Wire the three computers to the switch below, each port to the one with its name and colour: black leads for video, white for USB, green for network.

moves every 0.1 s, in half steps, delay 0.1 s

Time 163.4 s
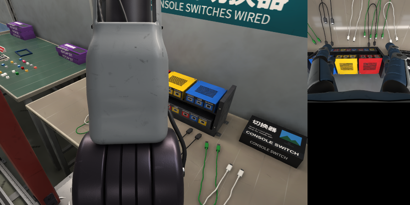C536 R483582442500600500420500560126t518426647i518574647m482574647r482426647e487474360

hold
B500503500
B500513500
B500525500
B500538501
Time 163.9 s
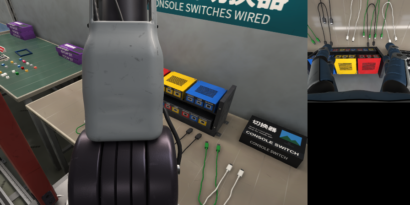C536 R481582444500600500420500560126t518426647i518574647m482574647r482426647e485474361

B501548501
B501555501
B500560500
B501563500
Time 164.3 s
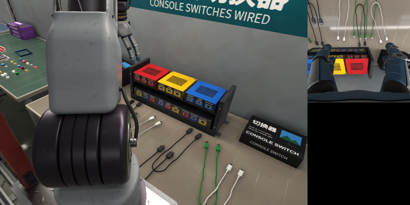C536 R463582457500600500420500560126t518426647i518574647m482574647r482426647e469474373

B501564501
B500561501
B501556501
B501549500
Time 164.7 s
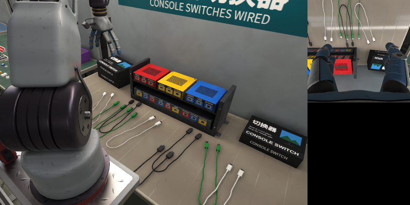C536 R440582474500600500420500559126t518426647i518574647m482574647r482426647e447474389

B500540500
B500528501
B500516501
hold
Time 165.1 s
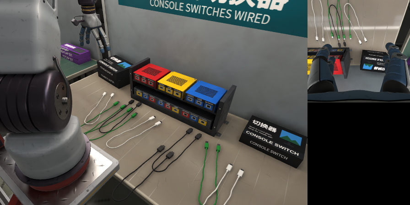C536 R427582484500600500419500559126t518426647i518574647m482574647r482426647e432474400

hold
hold
hold
hold
E494498
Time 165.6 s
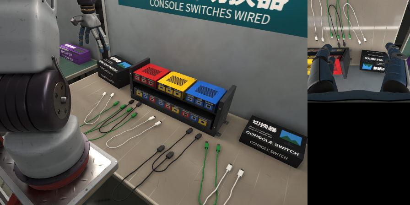C536 R427582484500600500419500559126t518426647i518574647m482574647r482426647e431474401

E473489
E444477
E418467
E411464
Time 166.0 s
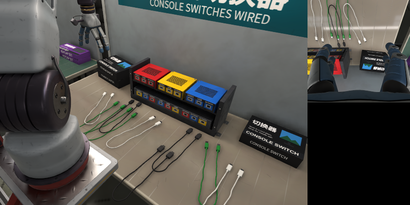C536 R427582484500600500419500559126t518426647i518574647m482574647r482426647e431474401

E426470
E455482
hold
hold
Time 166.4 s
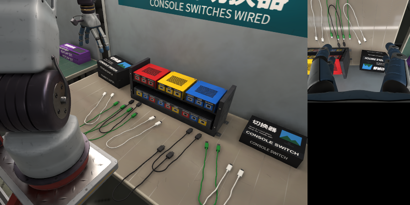C536 R427582484500600500419500559126t518426647i518574647m482574647r482426647e431474401

hold
hold
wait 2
R514504490t500503500i500498500m500498500r500502500
R533510479t500506500i500494500m500494500r500506500
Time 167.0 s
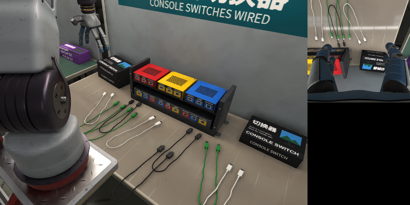C536 R427582484500600500419500559126t518426647i518574647m482574647r482426647e431474401

R555516464t500509500i500491500m500491500r500509500
R568522454t500510500i500490500m500490500r500510500
R577522448t500509500i500490500m500490500r500510500
R581524446t500507500i500490500m500490500r500510500
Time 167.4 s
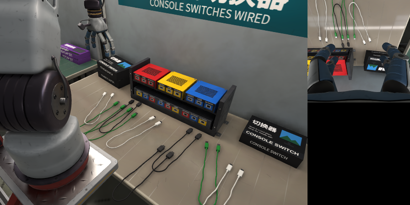C536 R438585476500600500419500559112t518436647i518564647m482564647r482436647e436471397

R582524444t500505500i500489500m500489500r500511500
R582526444t500505500i500489500m500489500r500511500
R582526444t500506500i500489500m500489500r500511500
R583524442t500507500i500489500m500489500r500511500
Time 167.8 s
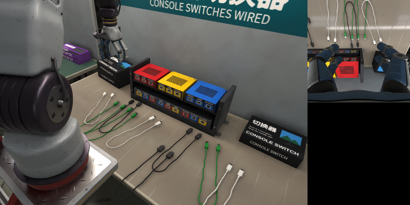C536 R456591464500600500419500559090t518445647i518551647m482551647r482449647e444468392

R582524444t500508500i500489500m500489500r500511500
R584526445t500508500i500489500m500489500r500511500
R582526444t500509500i500489500m500489500r500511500
R582524444t500509500i500489500m500489500r500511500
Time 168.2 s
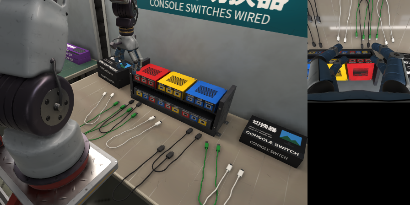C536 R474596452500600500419500559068t518454647i518538647m482538647r482462647e453467388

R582524444t500509500i500489500m500489500r500511500
R582526444t500509500i500494500m500494500r500506500
R577524448t500510500i500496500m500496500r500504500
R570522452
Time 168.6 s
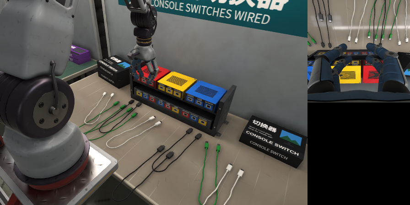C536 R492602439500600500419500559044t518466647i518526647m482526647r482474647e462468385

R553516463t500506500
R537510476t500504499i500495499m500495499r500505499
R519506489t500510497i500485495m500485495r500515495
Rt500502500i500501500m500501500r500499500
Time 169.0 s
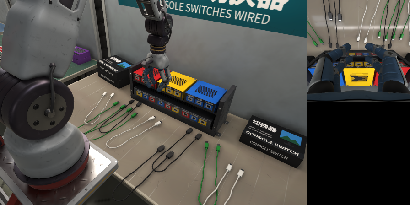C536 R503605432500600500419500559034t518474647i518524647m482524647r482476647e470469383

Ri500505501m500505501r500495501
hold
hold
hold
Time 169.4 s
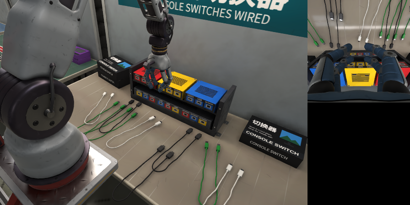C536 R505606431500600500419500559030t518477647i518522646m482522646r482478646e470469383

R496482502
R489472510
R471502529
R457546548500504500500
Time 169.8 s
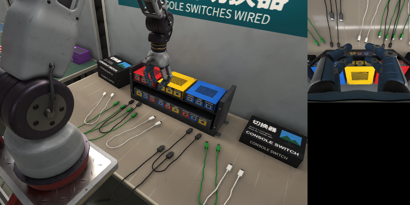C536 R503602431500600500419500559031t518477647i518523647m482523647r482477647e468468382

R447568556500506500500
R445570555
R445572558502504501500
R445572558502506501500
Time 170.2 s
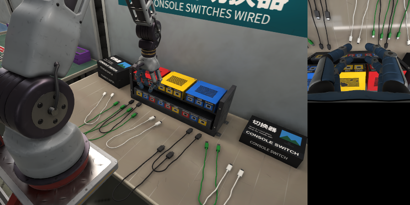C536 R494613441500600500421500561031t518477647i518523647m482523647r482477647e467475395

R445572558500506500500
R444572556500504500500
R444572556502504501500
R445570558502506501500
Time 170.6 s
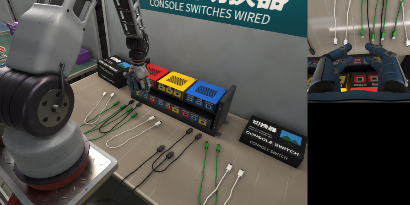C536 R481631455500600499424501564031t518477647i518523647m482523647r482477647e463488410

R445572558
R447572556501504498500
R450568554501504498500
R457564551502504501500
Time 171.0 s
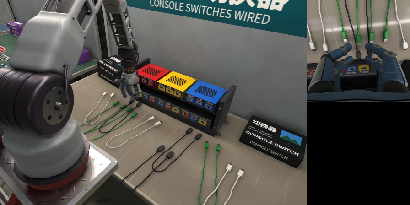C536 R470645467500600499425500567031t518477647i518523647m482523647r482477647e457502423

R479552539
R501536524
R507516512
hold
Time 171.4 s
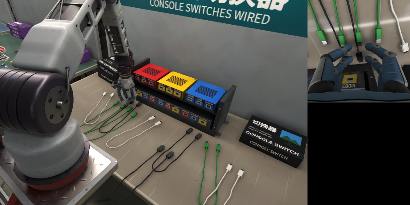C536 R464658477500600500427500568031t518477647i518523647m482523647r482477647e454514430

R500500500
hold
hold
hold
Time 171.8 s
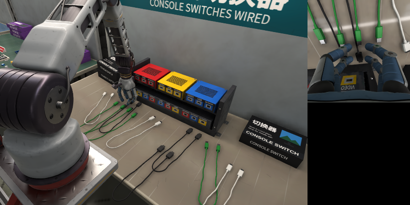C536 R464659477500600500427500568031t518477647i518523647m482523647r482477647e454515430

R502512501500496500500
R502524501500492500500
R502528501500490500500
R503524502500490500500
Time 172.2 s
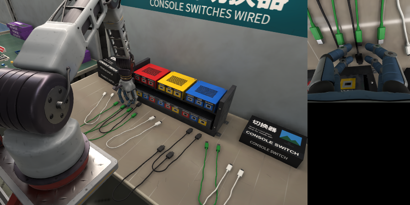C536 R465661477500600500425500566031t518477647i518523647m482523647r482477647e454517431

R503516502500492500500
R500506500
hold
hold
hold
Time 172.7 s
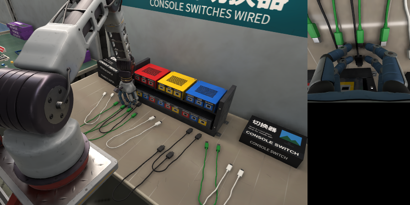C536 R465664478500600500422500562031t518477647i518523646m482523646r482477646e455520432

Rm500485499r500515499
Rm500483497r500516498
Rm500487498r500512499
Rm500489496r500505499
hold
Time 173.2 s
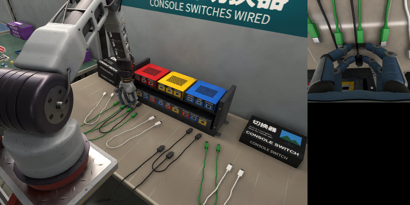C536 R465664478500600500422500562031t518477647i518523647m482516647r482483647e455520432

Rr500504499
hold
hold
hold
R496484495
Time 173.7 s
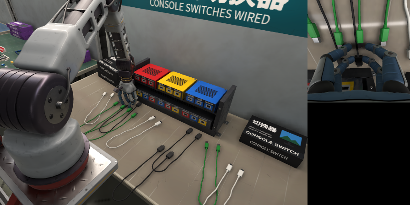C536 R465664478500600500422500562031t518477647i518523647m482515646r482483647e455520432

R491464492
R475444498
R462442511500498500500m500492497r500507498
R458472532500496500500m500493497r500508498
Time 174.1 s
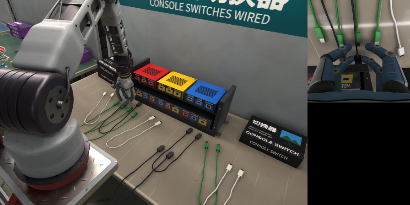C536 R461655477500600500421500562031t518477647i518523647m482513646r482480648e453513430

R464514548500496500500
R484542542
R506548528500498500500m500493498
R510540514
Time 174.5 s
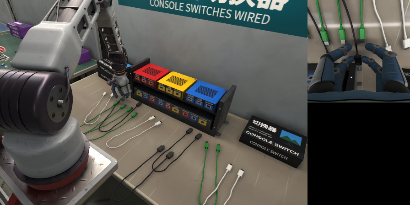C536 R456659486500600500420500560031t518477647i518523647m482513646r482480648e448517432

R502526504
R500512500
hold
hold
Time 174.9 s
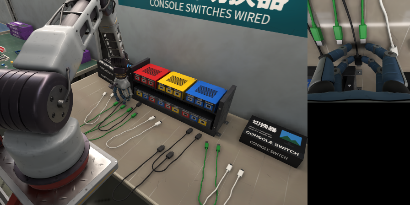C536 R457664487500600500420500560031t518477647i518523647m482514646r482481648e448523434

hold
Rm500514500r500494500
Rm500512499r500491500
Rm500511498r500488500
Rm500506500r500497500
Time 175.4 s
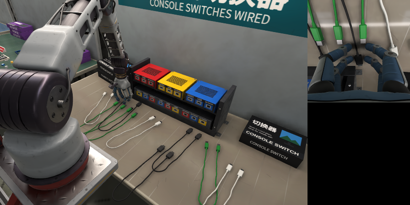C536 R457664487500600500420500560031t518477647i518523647m482522646r482477648e448523434

Rm500501501r500502499
Rr500505499
Rm500498501r500503499
hold
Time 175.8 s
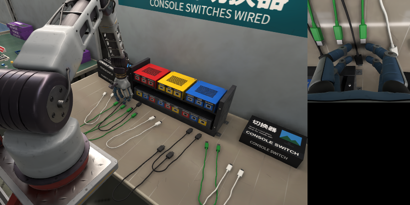C536 R457664487500600500420500560031t518476647i518523647m482526646r482475647e449523434

hold
R494484494
R492468483
R501456465500502500500
R520456451500506500500
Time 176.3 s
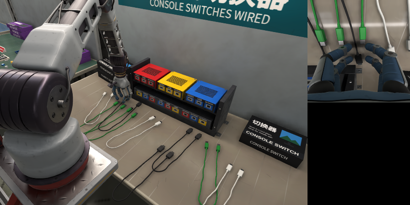C536 R456660485500600500420500560031t518476647i518523647m482525646r482476647e448519433

R547472443500508500500
R571494443500510500500
R576508454499510502500
R566514469497508501500
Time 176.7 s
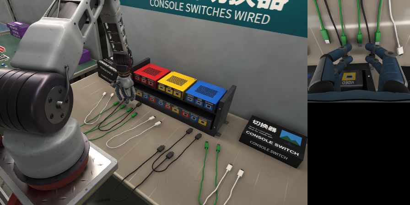C536 R465655473500600501423500564031t518476647i518523647m482525646r482476647e455510428

R547520495498504499500
R526520512
R511512512
R504504505
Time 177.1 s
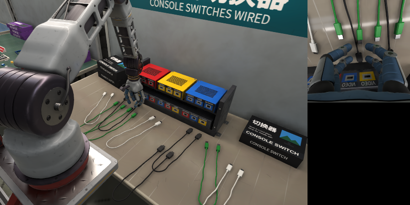C536 R475658471500600500426500567031t518476647i518523647m482525646r482476647e462513427

hold
hold
hold
R500504500500494500500
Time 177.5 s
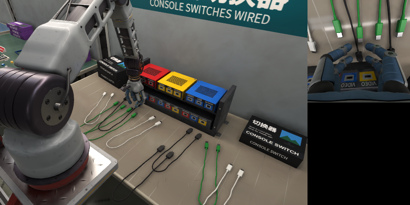C536 R476659472500600500426500567031t518476647i518523647m482525646r482476647e462514427

R502508501500488500500
R503514502500486500500
R506518502500486500500
R504522501500490500500
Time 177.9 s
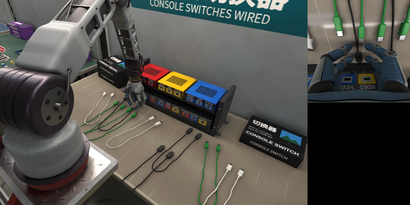C536 R476661472500600500420500560031t518476647i518523647m482525646r482476647e463515428

R500522500
R499514502
R500506500
hold
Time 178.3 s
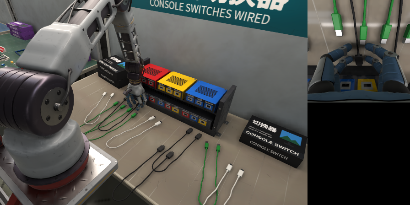C536 R477664472500600500418500558031t518476647i518523646m482525646r482476646e463519429

Rm500499500r500499500
hold
Rm500499501
hold
Rm500499501r500499501
Rm500489500r500508500
Rm500484498r500521494
Rm500486498r500521492
Rm500491498r500515493
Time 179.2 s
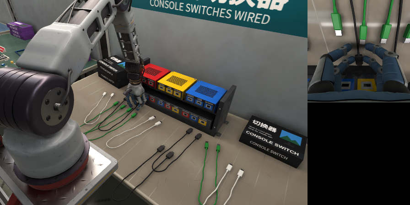C536 R477664472500600500418500558031t518477647i518523647m482517647r482483646e463519429

Rr500512494
Rm500490498r500511495
hold
Rr500511496
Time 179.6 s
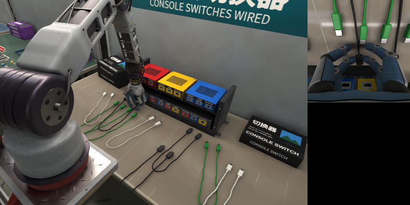C536 R477664472500600500418500558031t518476647i518523647m482518647r482486644e463518429

hold
hold
R496486495
R494464491
R489434488
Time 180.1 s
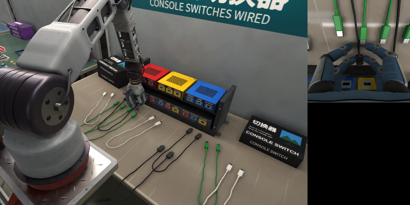C536 R476662471500600500418500558031t518476647i518523647m482519648r482486644e463517429

R483416486
R465410499500496500500r500510496
R447422515500494500500
R430450538500492500500
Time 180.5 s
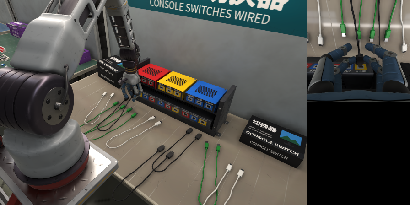C536 R471644470500600501417500556031t518476647i518523647m482519648r482486644e459503423

R420476553499490502500
R416494562499488502500
R419504564500488500500
R438528562500490500500
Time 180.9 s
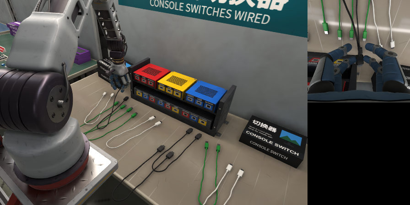C536 R453639482500600500413500550031t518476647i518523647m482519648r482486644e447501424

R461550556500494500500
R489570543
R506576530502498501500
R515570522
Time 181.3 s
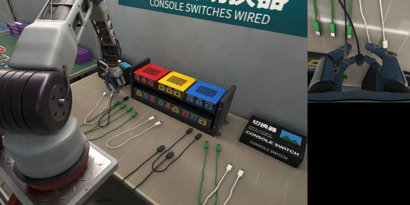C536 R447651493500600499411501546031t518476647i518523647m482519648r482486644e441515432

R513560516
R508542510
R503526502
R500512500
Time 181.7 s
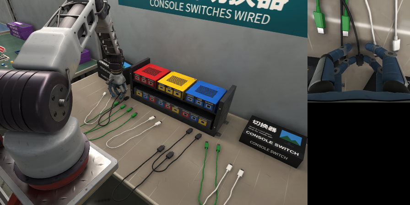C536 R449663496500600500411500546031t518476647i518523647m482519648r482486644e443527436

hold
hold
Rm500506500r500494500
Rm500511500r500488499
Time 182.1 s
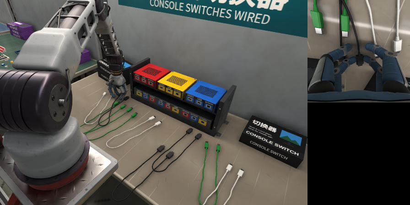C536 R449664496500600500411500546031t518476647i518523647m482519648r482486644e443528436

Rm500514499r500490497
Rm500507500r500488499
Rm500499500r500496502
Rm500495499r500499503
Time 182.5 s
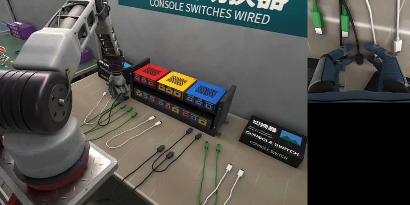C536 R449664496500600500411500546031t518476647i518523647m482530648r482474642e443528436

Rm500495499r500502503
Rr500502502
hold
hold
R492486490
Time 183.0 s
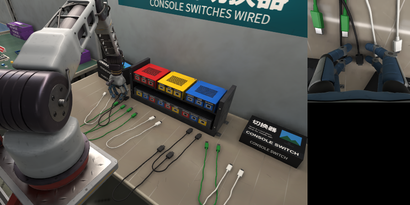C536 R449664496500600500411500546031t518476647i518523647m482525647r482474646e443528436

R487470477
R488454456500502500500
R497454436500504500500
R520468422500506500500
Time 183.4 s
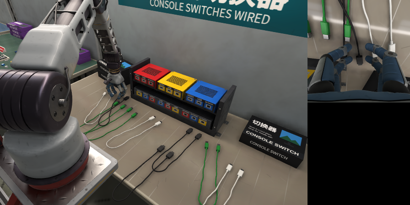C536 R447658491500600500411500546031t518476647i518523647m482525647r482475646e442520434

R543490416498508499500
R555500412497510501500
R556502410499512502500
R558504411500512500500
